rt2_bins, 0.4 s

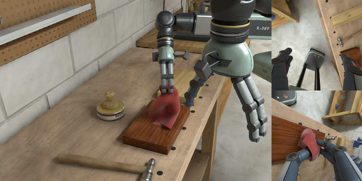R 598 -173 152, 22 55 -80, 30 74 59, 0, tips 0 -5 143, 12 7 145, -12 6 145. L 680 235 316, 0 0 -100, 37 -93 0, 126, tips 0 75 145, 12 -74 147, -12 -74 147. Camera 969 613 615, -28 -84 -47, -94 34 -5

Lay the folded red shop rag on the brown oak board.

0 115 110 118 108 136 128 255 128 128 128 128 128 128 128 128 128 128 128 128 128 128 128 0 128 128 128 128 128 128 128 128 128
